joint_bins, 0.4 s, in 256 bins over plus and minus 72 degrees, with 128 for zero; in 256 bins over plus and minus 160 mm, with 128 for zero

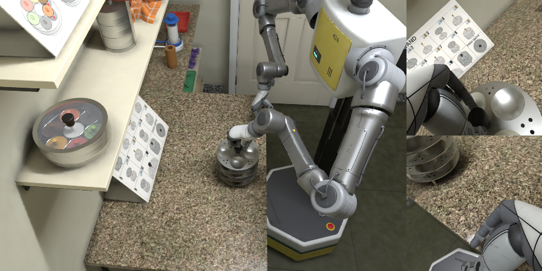R joints 12 61 -86 131 1 -42 111, 246 -126 910, -42 55 -72, 88 5 -47, 13, tips 15 30 134, 16 72 136, 7 47 80, -11 44 71. L joints 37 49 -76 134 13 -72 64, 461 84 1035, 1 1 -100, -85 53 0, 14, tips 15 -29 134, 16 -72 135, 7 -47 71, -10 -44 63. Torso joints 940. Base. Camera 745 899 2141, -11 -63 -77, -97 22 -4

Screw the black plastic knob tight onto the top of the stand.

128 128 128 128 128 128 128 32 128 128 128 128 128 128 128 128 128 128 128 128 160 142 105 120 180 182 57 0 128 128 128 128 128 128 128 127 126 128 128 127 128 128 128 128
